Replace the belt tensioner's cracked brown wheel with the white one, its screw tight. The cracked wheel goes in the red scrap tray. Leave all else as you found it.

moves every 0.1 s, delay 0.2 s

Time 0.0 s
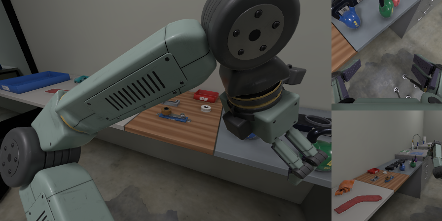C528 R543551304548585523540502408120e439550300

hold
R500498500
R500493500e500493500
R500486500e500485500
R500479500e500479500
R500474500e501476500
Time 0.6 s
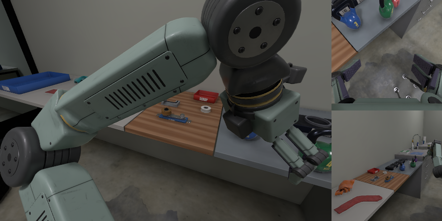C528 R543551304548585523540502408120e439550300

R500474500e501476500
R500476500e501477500
R500480500e500479500
R500479500e500479500
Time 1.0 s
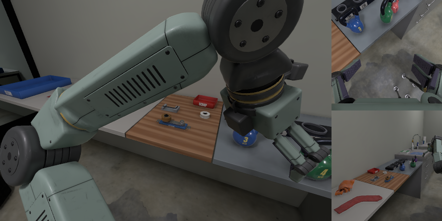C528 R543550304548585523540502408120e439549300

R500480500e499480500
R500479500e500479500
R500480500e500479500
R500480500e500479500
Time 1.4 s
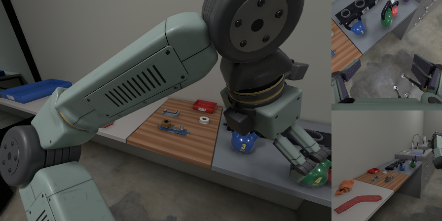C528 R543550304548585523540502408120e439549300

R500483500e499481500
R500489500e498486500
hold
hold
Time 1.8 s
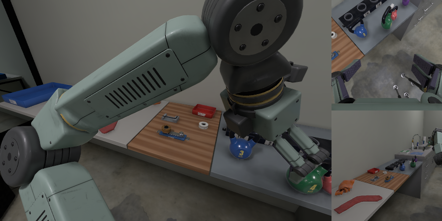C528 R543551304548585523540502408120e439550300

hold
hold
R500499500
R500500501500501500460
R500503506502503502460
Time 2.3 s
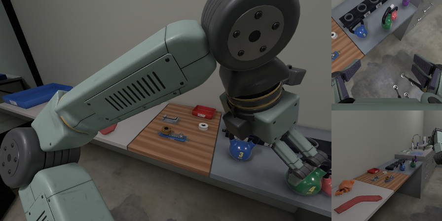C528 R543551304548585523540502408120e439550300

R501507511504505503460
R502512518505508505460
R502516523507510507460
R503518526508512508460
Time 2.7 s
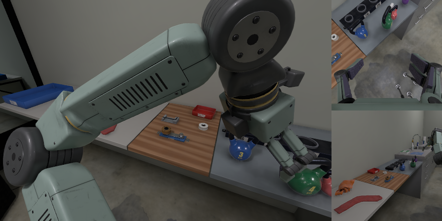C528 R543554308547585523534507406103e440552303

R503519527509513508460
R503519527509513507460
R502518527509512507460
R502518527509512508468
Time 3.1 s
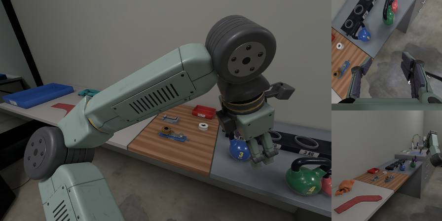C528 R544562320541587526514522403066e443558308

R503519528510513509500
R503518528509513508500
R502518527509512507500
R502519527509512507500
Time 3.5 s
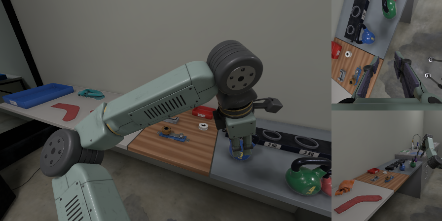C528 R546570332536588530492535407030e446562312

R503519527509513508500
R503519528509513508500
R503518527509512508500
R503515524509511507500
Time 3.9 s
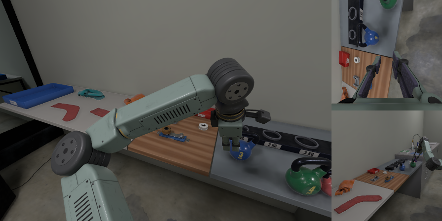C528 R547579344532588535470544416030e447567315

R502513520507509506500
R501509514505506504500
R501506509503504502500
hold
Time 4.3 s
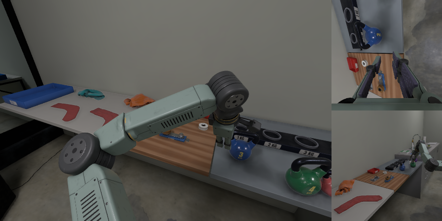C528 R548585354529587540453549427030e449569316

R500500501
hold
hold
B501500500
